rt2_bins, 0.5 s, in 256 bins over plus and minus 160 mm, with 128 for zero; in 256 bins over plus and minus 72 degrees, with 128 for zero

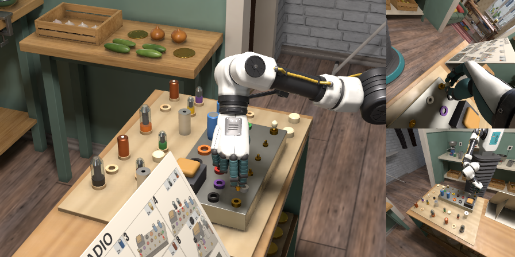R 491 -291 128, 0 0 -100, 30 95 0, 5, tips 14 36 124, 24 58 125, 7 55 125, -10 43 56, -22 42 51. Base. Camera 799 661 882, -18 -83 -53, -98 22 0

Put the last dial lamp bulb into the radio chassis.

0 128 130 129 128 128 128 255 128 128 128 128 128 128 128 128 128 128 128 128 128 128 128 128 128 128
